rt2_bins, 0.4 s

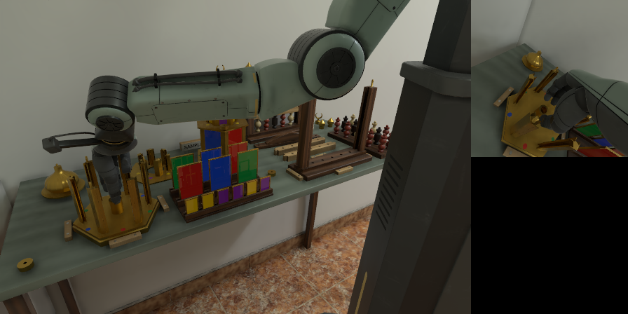R 51 630 79, 2 3 -100, 81 58 3, 35, tips 20 29 148, 31 83 150, 8 84 149, -13 49 72. Base. Camera -457 284 423, 89 12 -43, 13 -99 -1

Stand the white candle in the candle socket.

0 134 120 197 128 128 128 200 128 138 127 127 123 128 128 124 128 128 128 131 128 128 128
